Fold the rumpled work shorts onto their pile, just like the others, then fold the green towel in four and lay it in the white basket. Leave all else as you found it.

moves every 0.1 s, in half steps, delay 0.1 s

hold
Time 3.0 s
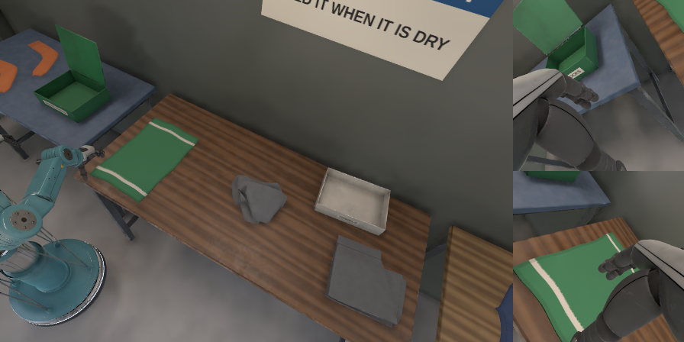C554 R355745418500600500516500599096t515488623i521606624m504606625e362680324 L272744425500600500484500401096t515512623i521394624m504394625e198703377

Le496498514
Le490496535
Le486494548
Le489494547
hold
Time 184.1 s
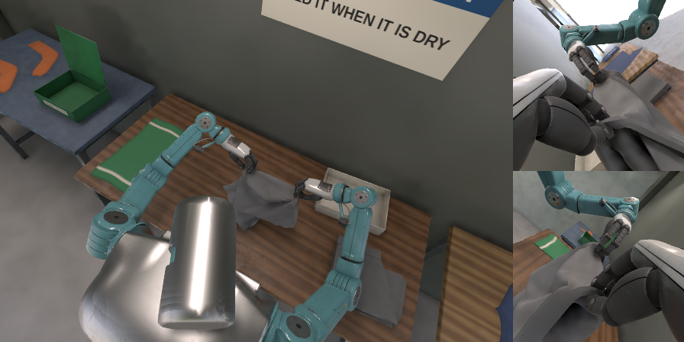C554 R556710374465591520421459546000t516546621i521557625m504553624e582714298 L510710400537591482418541540000t518455622i522442626m504443626e426711383

hold
hold
hold
hold
hold
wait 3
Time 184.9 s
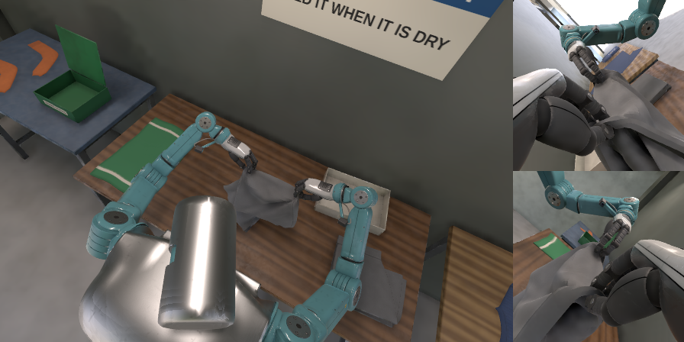C554 R556710374465591520421459546000t516546621i521557625m504553624e582714298 L510710400537591482418541540000t518455622i522442626m504443626e426711383

hold
hold
hold
hold
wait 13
R487500521503500499500 L486500522503500499500
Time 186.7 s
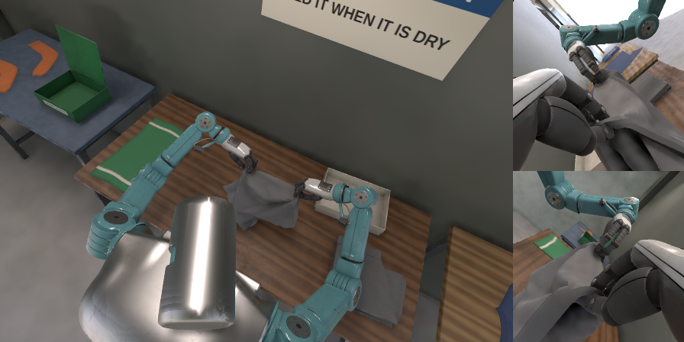C554 R556710374465591520421459546000t516546621i521557625m504553624e582714298 L510710400537591482418541540000t518455622i522442626m504443626e426711383

R476502542505500498500 L473500543505500498500
R468502554506500496500 L468500556505500498500
R468502554506500496500 L468502554505500498500
R469500552506500496500 L469502552505500498500
R469502552506500496500 L469500552507500499500
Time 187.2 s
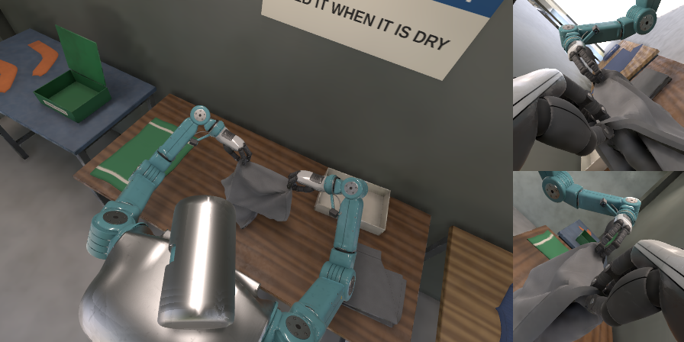C554 R550710384467591524420459545000t516546621i521557625m504553624e578712305 L504710410538591485419541542000t518455622i522442626m504443626e424708385

R468500554506500496500 L468500554508500497500
R468502554506500496500e485478530 L468500554508500497500
R469502552506502496500e491474527 L469502552505500498500
R469500552506502496500e486474529 L469500552505500498500
R469500552507500499500 L469500552507498499500
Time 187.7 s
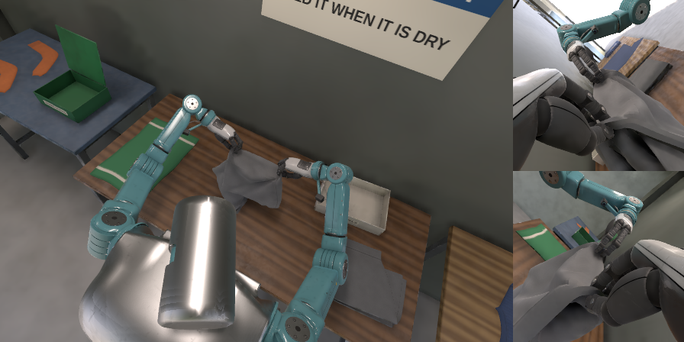C554 R541711399470591528419460542000t516546621i521557625m504553624e572705315 L495711425541591490420541544000t518455622i522442626m504443626e424701388

R471504548507500499500 L471504548507498499500
R483516530 L481516529
R495526507 L494526508
R502534496 L502534496
R502536494 L502534494
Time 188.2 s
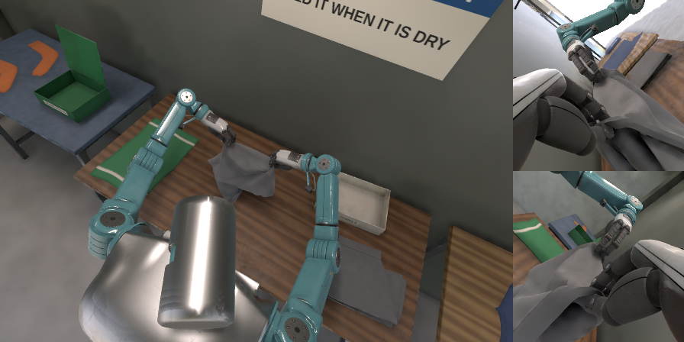C554 R537714407471590531418459541000t516546621i521557625m504553624e568704319 L490714433542591493420540545000t518455622i522442626m504443626e424698389

R502538494 L500534496
R502534494 L500536496
R502534496 L502534496
R502534494 L502534494
R509532484498500499500 L508528486
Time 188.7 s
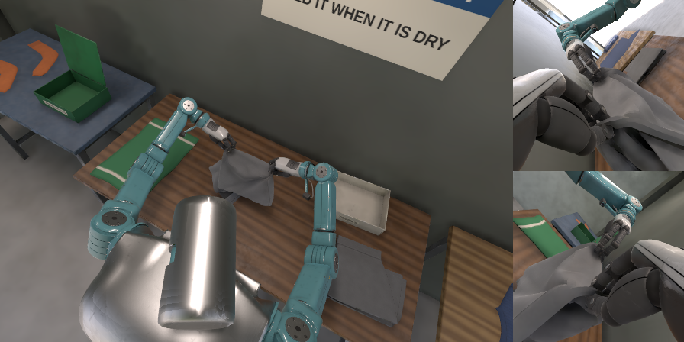C554 R537724406471590531418459541000t516546621i521557625m504553624e567710316 L491724432542591494420540545000t518455622i522442626m504443626e424704387

R515526476 L515526476498500499500
R520522469497500501500 L520522469497500501500
R521522470 L520522469497500501500
R521524472497500503500 L519524471497500501500
R519524471 L519524471496500500500
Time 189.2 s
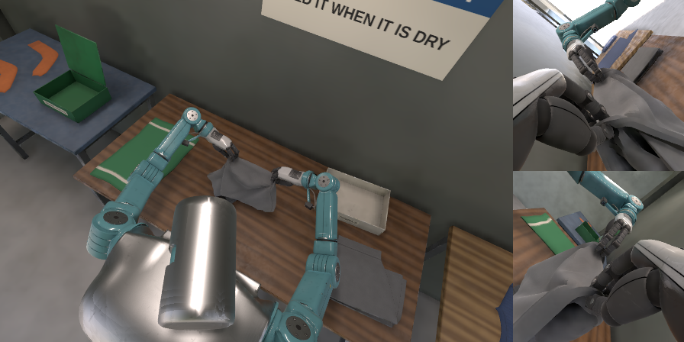C554 R541730400471591530418460542000t516546621i521557625m504553624e570714311 L494730426541591492420540545000t518455622i522442626m504443626e423709384

R520522469497500501500 L519524471
R520524469497500501500 L519522471497500501500
R519524471497500501500 L519522471
R519524471497500503500 L519524471497500501500
R520520469497500503500 L520522469497500501500
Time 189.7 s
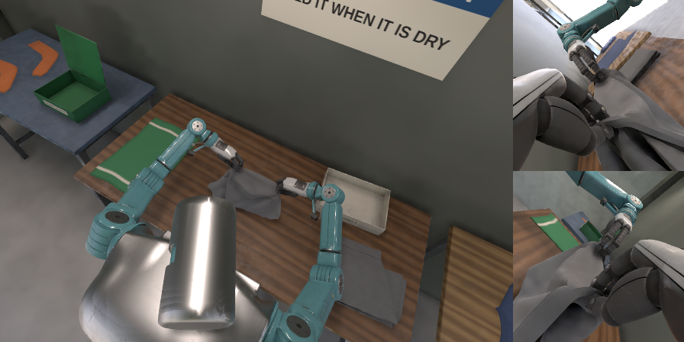C554 R546737392469591528419460543000t516546621i521557625m504553624e573720302 L500737418540591490420540544000t518455622i522442626m504443626e423717380

R520520467 L518520468497500503500
R519518467497500501500 L518520468495500502500
R518520468495500502500 L518518468
R518520468 L519520467497500501500
R520520469497498503500 L519518467497500501500
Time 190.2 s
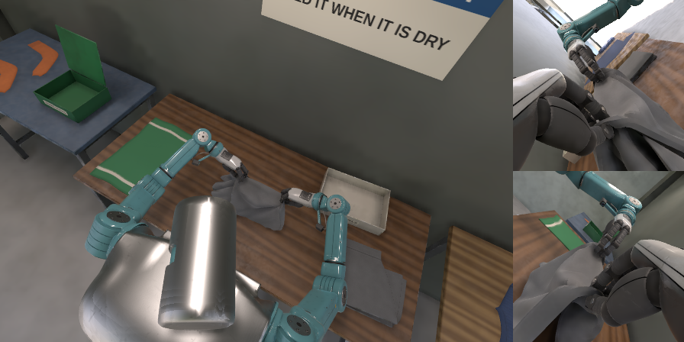C554 R551742384468591525420459544000t516546621i521557625m504553624e575723296 L504742410539591487419541542000t518455622i522442626m504443626e424720377

R519520467497498503500 L519520467495502502500e499510491
R520518467495500502500 L518520468
R519520467 L518518468497500503500
R519518467497500503500 L518518468
R519520467497500503500 L518518468496500500500
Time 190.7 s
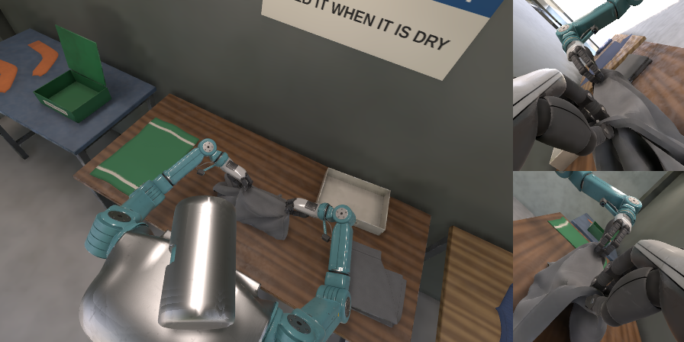C554 R556747376466591522420460545000t516546621i521557625m504553624e578725289 L509747402537591484418540542000t518455622i522442626m504443626e424724374

R519518471 L518518468496500500500
R512512483497500501500 L510512481
L503504493
R500500500
hold
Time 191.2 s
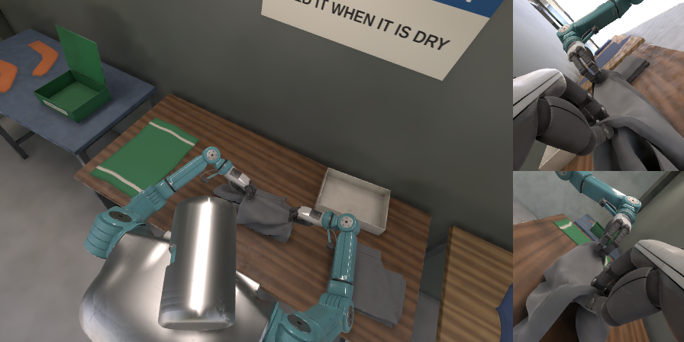C554 R559751370465591521421459546000t516546621i521557625m504553624e579726285 L513751396537591482418541541000t518455622i522442626m504443626e425727371

hold
hold
hold
R507504483 L508504486
R515510470 L514510471
R519512460 L518512462
